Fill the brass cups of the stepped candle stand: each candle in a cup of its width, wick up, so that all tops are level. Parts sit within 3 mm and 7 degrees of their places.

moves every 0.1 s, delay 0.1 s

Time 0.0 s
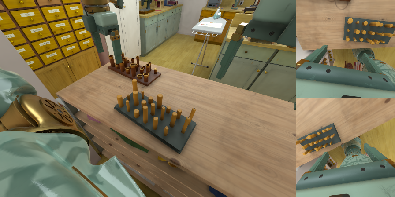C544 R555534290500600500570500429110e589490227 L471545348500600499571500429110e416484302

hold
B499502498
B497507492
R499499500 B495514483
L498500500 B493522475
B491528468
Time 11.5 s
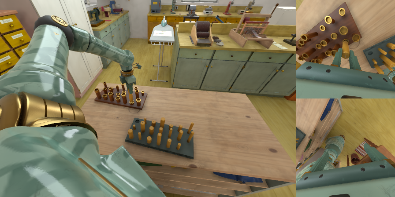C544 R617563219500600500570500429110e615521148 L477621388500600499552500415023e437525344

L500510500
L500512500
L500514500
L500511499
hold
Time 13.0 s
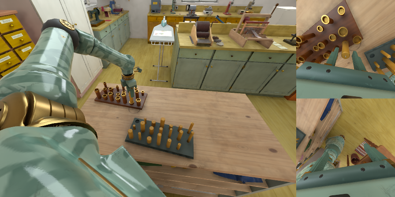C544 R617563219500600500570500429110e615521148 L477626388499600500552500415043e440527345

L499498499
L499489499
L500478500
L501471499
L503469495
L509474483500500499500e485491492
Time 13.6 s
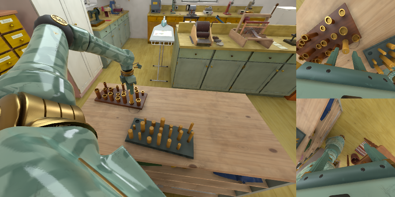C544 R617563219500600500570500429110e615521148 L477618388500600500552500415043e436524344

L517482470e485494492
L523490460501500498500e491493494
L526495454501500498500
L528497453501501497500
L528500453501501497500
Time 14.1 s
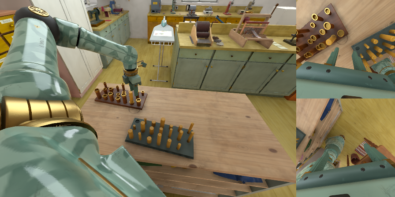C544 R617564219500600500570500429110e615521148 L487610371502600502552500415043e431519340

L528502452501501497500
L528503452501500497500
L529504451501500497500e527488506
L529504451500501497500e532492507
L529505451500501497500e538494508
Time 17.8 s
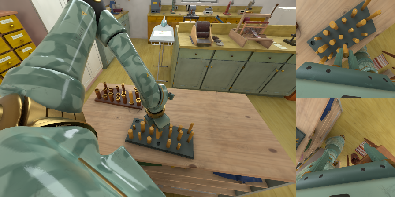C544 R617564219500600500570500429110e615521148 L516613321514599507551499414018e463509344

L469479541500499501500
L467488545
L465495546
L464499546
L464501545
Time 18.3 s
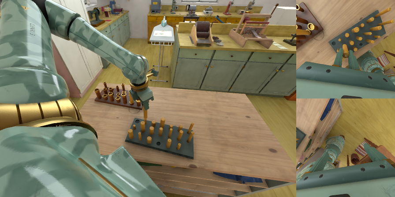C544 R617564219500600500570500429110e615521148 L500602342514599506551498414018e431510337

L464501545
L465501545501499501500
L465501545
L464501546
L464501546
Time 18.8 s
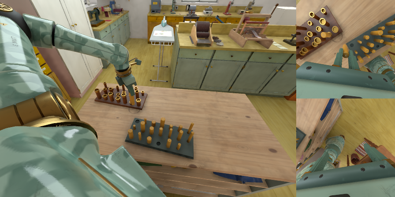C544 R617564219500600500570500429110e615521148 L482603366514599506551498414018e417517331

L464501546501499501500
L464502545
L465503545
L468506541
L471509533e497560503
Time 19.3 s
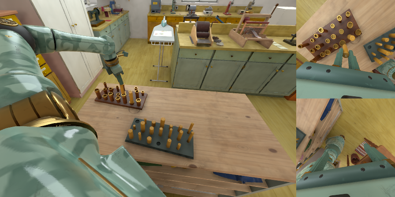C544 R617564219500600500570500429110e615521148 L464604390514599507551498414018e415527332

L473511528501498501500e503571501
L476518525500498501500
L481527522
L486532517
L492527508
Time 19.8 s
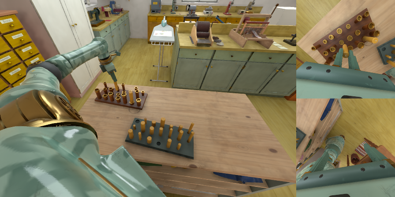C544 R617564219500600500570500429110e615521148 L452612406514599507552498414018e419556334

L496518502
L498511500
L499506499
L499502500500500501500
hold
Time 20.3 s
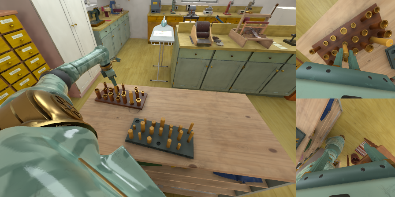C544 R617564219500600500570500429110e615521148 L450621408513599507552499415018e423562334

hold
L500499499
hold
hold
hold
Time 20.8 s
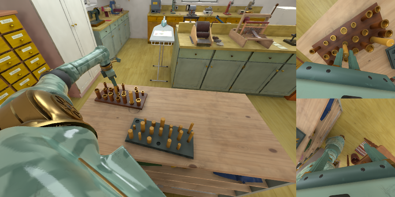C544 R617564219500600500570500429110e615521148 L450621408513599507552500415018e423562334

L503498501
L506497503
hold
hold
hold
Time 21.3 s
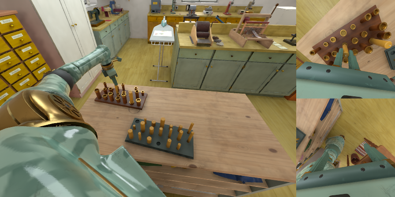C544 R617564219500600500570500429110e615521148 L452620409512599507552500415018e424562335

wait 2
L501502499
L500505499
L500508499
L500509500
L499512500
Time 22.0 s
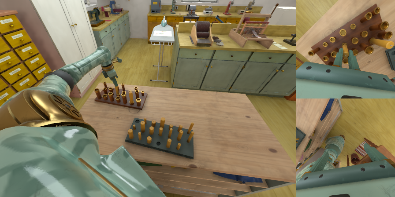C544 R617564219500600500570500429110e615521148 L452622409513599507552500414018e425563335

L499514500
L500512499
hold
L500504499
L500501499
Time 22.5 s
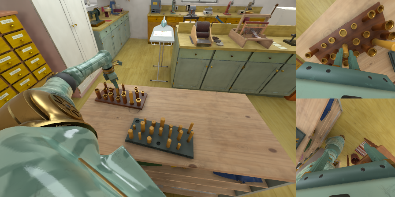C544 R617564219500600500570500429110e615521149 L452626409513599508552500415018e426565335

hold
hold
hold
L500499500500500500500
hold
hold
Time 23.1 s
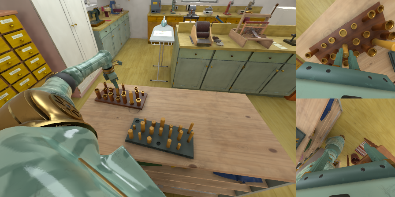C544 R617564219500600500570500429110e615521148 L452626409513599508552500415018e425565335

hold
L500499499500500500525
hold
hold
hold
L500496500
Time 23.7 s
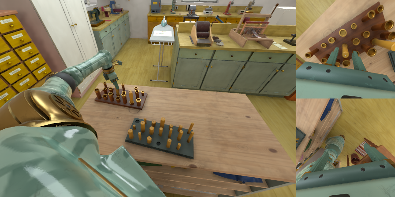C544 R617564219500600500570500429110e615521148 L452626409513599508552500415043e425565335

L500488500
L501477499
L504465497
L510461492
L521465483500500499500
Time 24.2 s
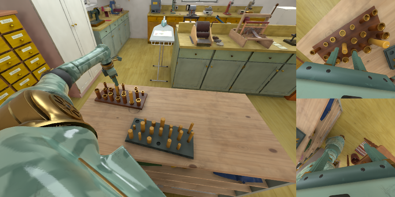C544 R617564219500600500570500429110e615521148 L453617408513599508552500415043e423560335

L531474475500500498500
L538485469501500498500
L541493467501501498500
L541498466500501498500
L542501466500500498500
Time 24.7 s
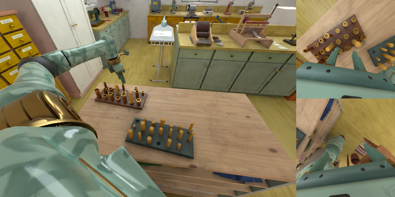C544 R617564219500600500570500429110e615521148 L469605395514599510552501415043e416549333

L541504466500500498500
L542504466500501497500
L541504466
L541504466501500498500
L541504466501500498500
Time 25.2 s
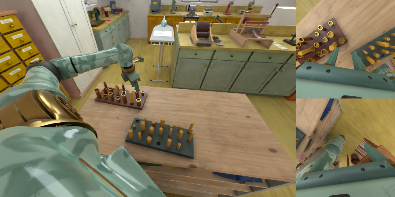C544 R617564219500600500570500429110e615521148 L491606377517598510551500414043e419555334

L541504466500500498500e524529505
L541503466500500498500e528529505
L541503466501500498500
L541504466
L541504466500501498500
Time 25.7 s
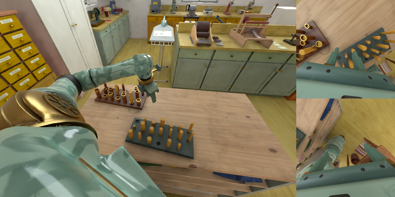C544 R617564219500600500570500429110e615521148 L513608358520597513552501414043e432569337

L541503466500501498500
L541503466501500498500e541520501
L540503467e543519498
L540504466501500498500e544516496
L540505467e543514494
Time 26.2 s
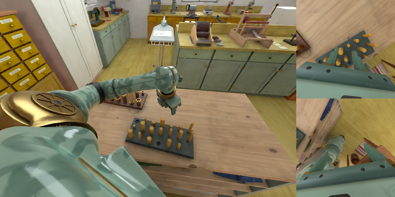C544 R617564219500600500570500429110e615521148 L536610340523596514551501414043e454579338

L539508467e542514491
L537510469500501498500e539514487
L531513474501501498500
L518515484
L508515493
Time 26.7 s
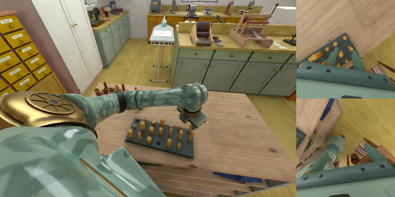C544 R617564219500600500570500429110e615521148 L556615323525595516551501414043e475587333

L502511498
L500506499
hold
hold
hold
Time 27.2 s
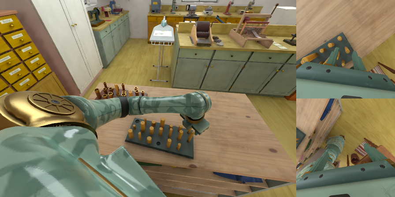C544 R617564219500600500570500429110e615521148 L558620321526595516550501414043e477590330

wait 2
L502501497
L505504494
L504509496
L501514499
L500516499
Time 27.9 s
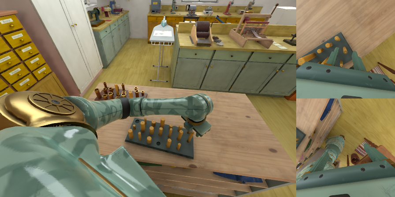C544 R617564219500600500570500429110e615521148 L560622320526595516550501414043e478591329

L499516499
L499512500
L500506500
L500502500
hold
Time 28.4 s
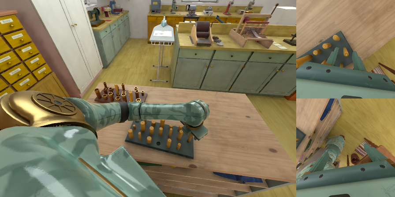C544 R617564219500600500570500429110e615521148 L560629320526595516550501414043e476594327

hold
hold
L500499500500500500460
L500499500500500500460
L500499500500500500460
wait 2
L499500500500500500466
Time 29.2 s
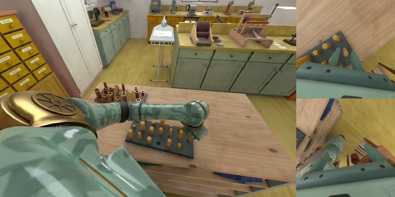C544 R617564219500600500570500429110e615521148 L560629320526595516550501414019e476594327

hold
hold
L500494499
L500483499
L500469500
L499456501
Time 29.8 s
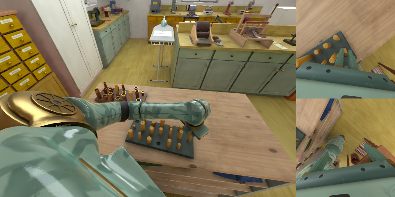C544 R617564219500600500570500429110e615521148 L560626320526595516550501414013e477592328

L495450506e508475519
L488451514
L479459523
L471469532500499500500
L465482538e461487511
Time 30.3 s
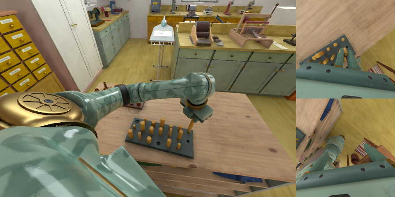C544 R617564219500600500570500429110e615521148 L554602325526595516550501414013e477579338

L463492540e457496504
L462499541500500500500e455498501
L462503541e457498498
L462504541e459498495
L462504540e462496494
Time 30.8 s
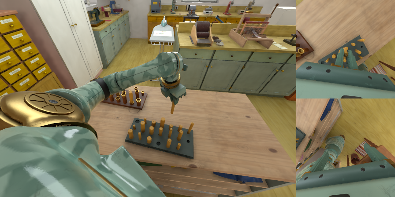C544 R617564219500600500570500429110e615521148 L535598347526595515551500414013e454575341

L462504540e466495493
L463504540
L463504541501499500500
L463505540
L462504540e481495494
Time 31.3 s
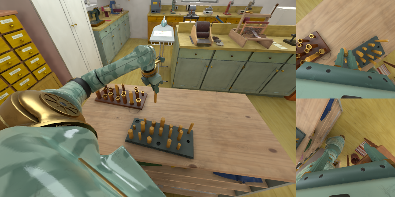C544 R617564219500600500570500429110e615521148 L515601369526595515551500414013e436572337

L462504540e486497495
L462505540e490497496
L462504540e495498498
L463505539
L463507539500499500500
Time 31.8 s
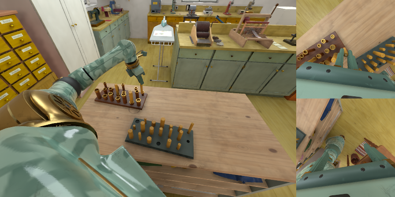C544 R617564219500600500570500429110e615521148 L495603391527595515551500414013e429570335

L464509538
L464513539
L468519534
L475526526
L484528517
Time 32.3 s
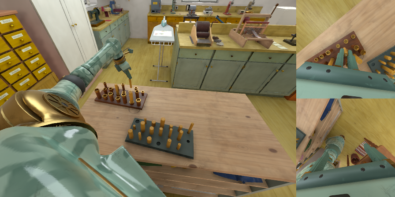C544 R617564219500600500570500429110e615521148 L476609412527595515552499415013e433569337

L494523508
L499517502
L501510499
L501505499
hold
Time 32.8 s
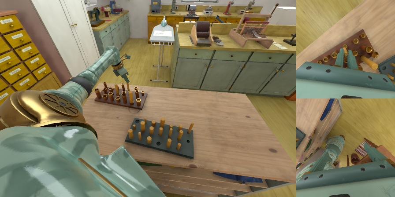C544 R617564219500600500570500429110e615521148 L471620417527595516552500415013e438572338

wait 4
L500499500
hold
L500499499
hold
hold
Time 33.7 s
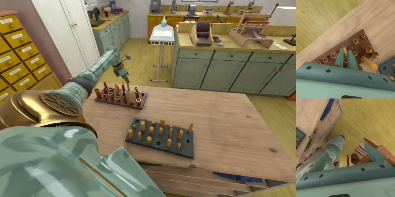C544 R617564219500600500570500429110e615521148 L471620417526595516552500415013e438572338

L502499501
L504498502
L504498502
L503499501
L502499501
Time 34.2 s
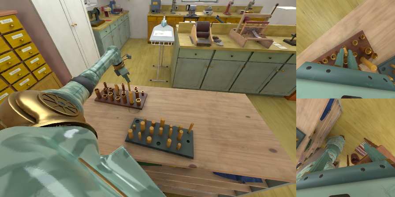C544 R617564219500600500570500429110e615521148 L473620417527595516552500415013e439572338

hold
hold
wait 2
L499502499
L499505500
L500507500
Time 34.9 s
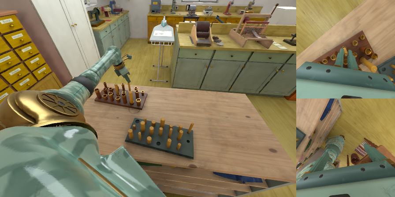C544 R617564219500600500570500429110e615521148 L473621418526595516552500415013e440572339

L500509500
L500512500
L500514500
L499511499
L499507499
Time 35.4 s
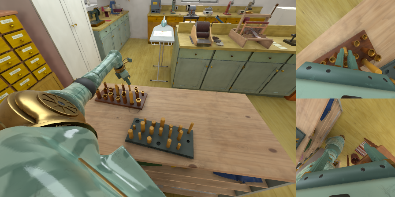C544 R617564219500600500570500429110e615521148 L473626418527595516552500415013e441574339

L499504499
L500502500
L500501500
hold
L499501499
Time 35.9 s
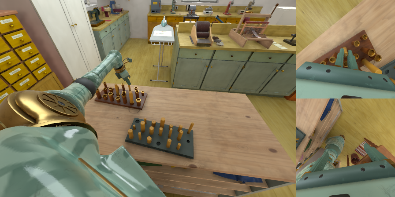C544 R617564219500600500570500429110e615521148 L473626418527595516552500415013e441574338

hold
L499501499499500500530
hold
hold
hold
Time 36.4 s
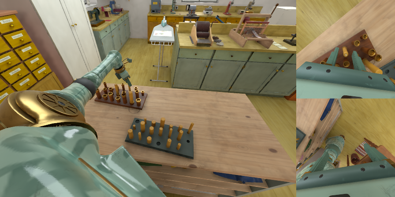C544 R617564219500600500570500429110e615521148 L473626418527595516552499415043e441574338

L500497500
L500488500
L501478499
L505470495
L512466490
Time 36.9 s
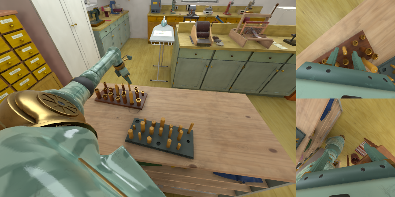C544 R617564219500600500570500429110e615521148 L473620417527595516552499415043e440572338

L523471480501500499500
L533480470e486505491
L538489464501501498500e489509491
L540495462e493510491
L541500461500501498500
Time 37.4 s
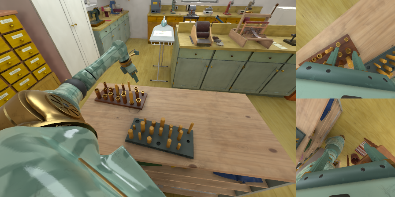C544 R617564219500600500570500429110e615521148 L489608403528594518552501415043e433572336

L542503461500501497500
L541504462501501497500
L541503462e510513497
L541503462500500498500e515514498
L541503462501500498500e517514498
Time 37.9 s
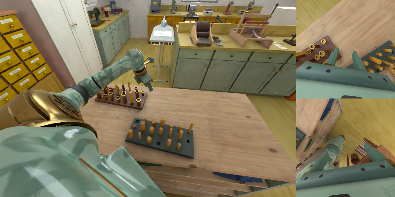C544 R617564219500600500570500429110e615521148 L511609382531593519551500414043e434578333

L541503461501501498500e520514498
L540503462500501498500e523514499
L541503462500501498500e526515498
L540503463501501498500e529515497
L540503462501500498500e531515495
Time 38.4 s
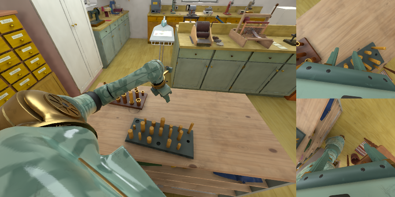C544 R617564219500600500570500429110e615521148 L533611362535592521550500414043e446586332

L540503462501500498500e534515493
L541503462501501498500e536514491
L540504463501501498500e536513489
L537506464501500498500e534513487
L533508467501500498500
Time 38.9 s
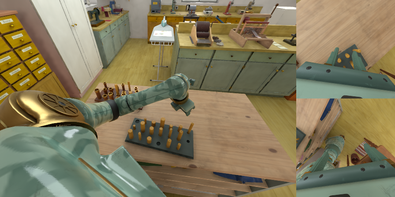C544 R617564219500600500570500429110e615521148 L554613341538590523550501413043e465593328

L525510476
L513510487
L505509495
L501507499
hold
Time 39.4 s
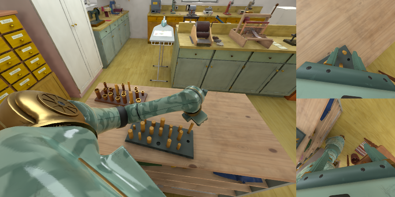C544 R617564219500600500570500429110e615521148 L564618332539589523550501413043e475597323

L499501500
hold
hold
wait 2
L500506500
L500514500
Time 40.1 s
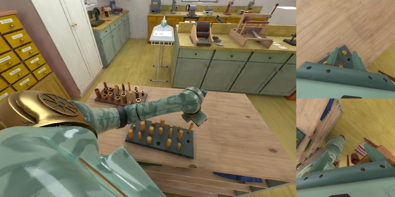C544 R617564219500600500570500429110e615521148 L564619333539589523550501413043e475598322

L500519499
L499520499
L499514500
L500508500
L500503500
